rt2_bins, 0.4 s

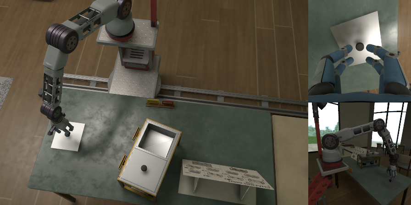R 745 -230 90, 4 -1 -100, -25 -97 0, 32, tips 18 -24 147, 18 24 146, -18 24 147, -18 -24 147. Base. Camera 1263 372 1607, -45 -7 -89, -15 99 0

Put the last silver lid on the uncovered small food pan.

0 129 128 94 128 128 128 190 128 128 128 128 128 128 128 128 128 128 128 128 128 128 128
